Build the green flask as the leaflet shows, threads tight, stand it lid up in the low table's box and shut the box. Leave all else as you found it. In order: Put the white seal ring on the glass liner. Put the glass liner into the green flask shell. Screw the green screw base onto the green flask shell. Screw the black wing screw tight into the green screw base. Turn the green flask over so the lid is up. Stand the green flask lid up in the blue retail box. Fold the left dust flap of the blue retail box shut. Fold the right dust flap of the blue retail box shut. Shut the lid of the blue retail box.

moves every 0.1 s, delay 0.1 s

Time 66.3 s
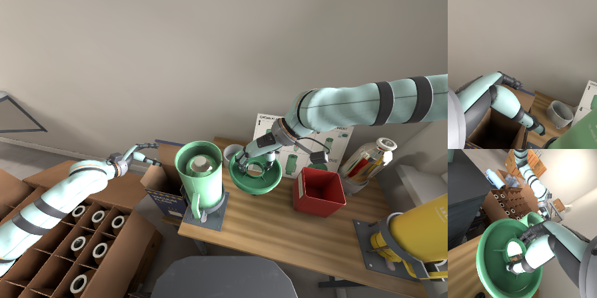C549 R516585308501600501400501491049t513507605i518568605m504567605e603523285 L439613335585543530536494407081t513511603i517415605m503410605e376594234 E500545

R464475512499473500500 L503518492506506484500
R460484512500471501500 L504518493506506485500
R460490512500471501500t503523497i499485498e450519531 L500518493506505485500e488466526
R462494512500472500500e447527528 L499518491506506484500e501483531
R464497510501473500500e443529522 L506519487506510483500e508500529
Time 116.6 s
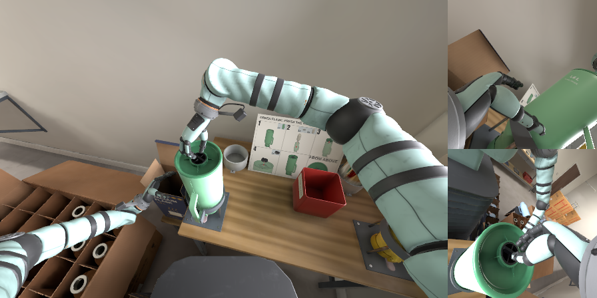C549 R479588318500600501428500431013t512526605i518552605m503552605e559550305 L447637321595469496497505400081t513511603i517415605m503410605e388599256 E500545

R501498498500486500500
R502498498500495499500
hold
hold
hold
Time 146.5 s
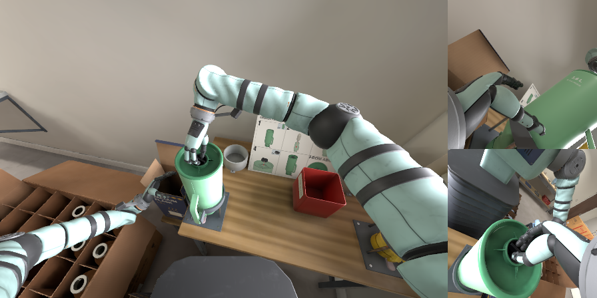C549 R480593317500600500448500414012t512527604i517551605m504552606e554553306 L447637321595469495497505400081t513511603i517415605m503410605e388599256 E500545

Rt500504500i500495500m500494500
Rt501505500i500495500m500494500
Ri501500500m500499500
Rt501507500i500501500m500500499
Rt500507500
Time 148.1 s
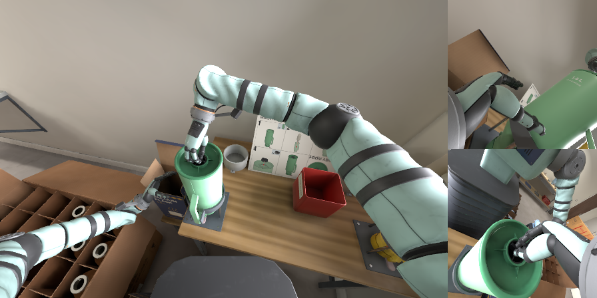C549 R480593317500600500447500415000t512534604i518545605m501546605e554553305 L447637321595469495497505400081t513511603i517415605m503410605e388599256 E500545

R501500499501528500500
R501500499501535500500
R501500500500536501500i498480489m503484491
R501500500500534501500i499483490
R501500500500530500500
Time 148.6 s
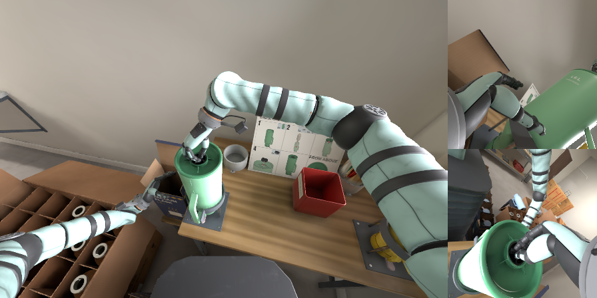C549 R480593317500600501408500461000t507532604i517540603m504549606e568553305 L447637321595469495497505400081t513511603i517415605m503410605e388599256 E500545

R501500500500528500500t513537477i499486491m501480489
R501500500500527500500e513485498
R501500499500527500500t516537478i499489494m500478488
R501501499500527500500t519536478i500494497m500477487
R502501500500527500500i500499500
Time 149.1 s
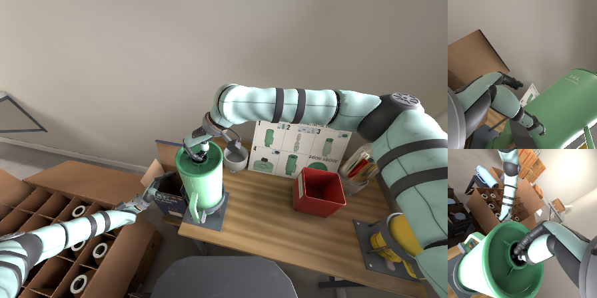C549 R479593317500600500400500510000t501533602i516530598m505551607e575545304 L447637321595469495497505400081t513511603i517415605m503410605e388599256 E500545

R502501501500527500500t517536479i500494496m499480490
R501501501500524499500
R501501500500516499500
R501501500500509499500t517522487
R502501500500505499500m498482491
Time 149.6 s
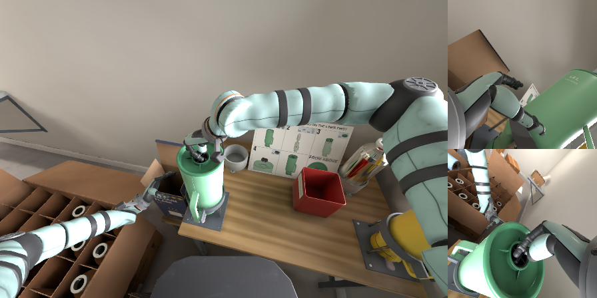C549 R479593317500600500410500543000t499548596i516525594m507549606e574539304 L447637321595469495497505400081t513511603i517415605m503410605e388599256 E500545

R502501499501503500500
R502501499501503500500i500500501
R502501499500503499500
R502501499500502499500
Rt521521488i499499499m501482491
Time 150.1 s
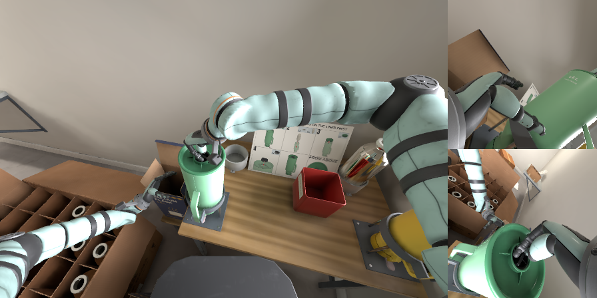C549 R479593317500600500412500547000t495547596i516525595m504548606e574539304 L447637321595469495497505400081t513511603i517415605m503410605e388599256 E500545

hold
hold
R501499499500500500500
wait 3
R501499499500500500500
hold
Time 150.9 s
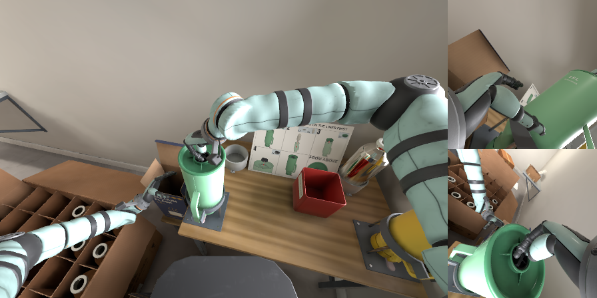C549 R479593317499600500412499547000t495547596i515524594m504547607e574539304 L447637321595469495497505400081t513511603i517415605m503410605e388599256 E500545

hold
hold
R501499499500500500500
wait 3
Rt519522488
Rt518515493i501505503m500487492
Rt515500502i502517509m500496496
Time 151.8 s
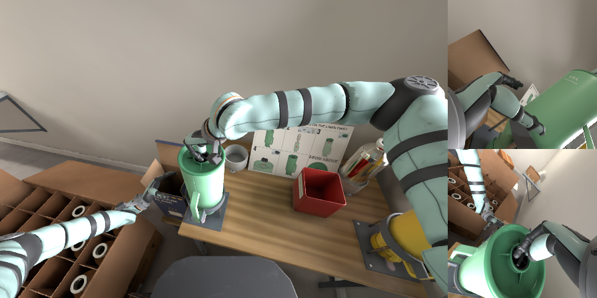C549 R479593317498600499412499547000t495547596i515524594m504547607e574539304 L447637321595469495497505400081t513511603i517415605m503410605e388599256 E500545

Rt517483508i502522510m500504499
Rt519480509i501523508m501506499
Rt520478508i501516504m501508500
R501499499t522477508i501516504m500509501
Rt525477507i501515503
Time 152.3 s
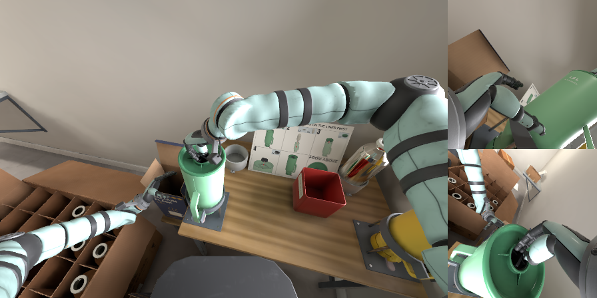C549 R479592317499600499411499547000t497539598i517544603m505548604e574539304 L447637321595469495497505400081t513511603i517415605m503410605e388599256 E500545

Rt527478507i501514503m499508501
Rt529479506i501513503
Rt531480505i501513503
R502500500500502500500t527485505i501511503m497505501
R502499501501502499500t517498503i500503501m498501500
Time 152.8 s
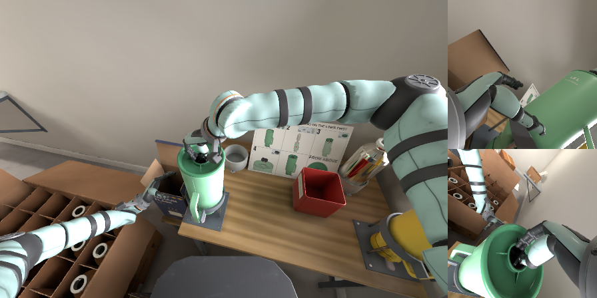C549 R479592317499600499411499546009t499530601i518549604m506552604e574538304 L447637321595469495497505400081t513511603i517415605m503410605e388599256 E500545

R502495501501499499500t514507500i500498499m498498499
R501490500500493500500t514512498i500494498m498496499
R501489500500481500500
R502490499500470500500t512510498i500497499
R502493498500460500500t511506500i500501501
